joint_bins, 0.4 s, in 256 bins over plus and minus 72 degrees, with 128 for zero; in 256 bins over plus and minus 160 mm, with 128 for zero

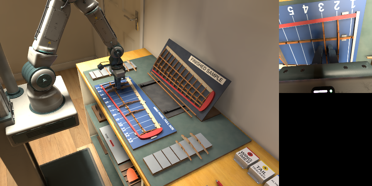R joints -14 25 -12 130 11 25 -7, 436 23 54, 1 -1 -100, 0 100 -1, 15. Torso joints 540. Base. Camera 65 -926 801, 37 69 -62, 89 -46 2

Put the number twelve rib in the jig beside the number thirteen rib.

112 125 120 125 131 135 160 35 128 128 128 128
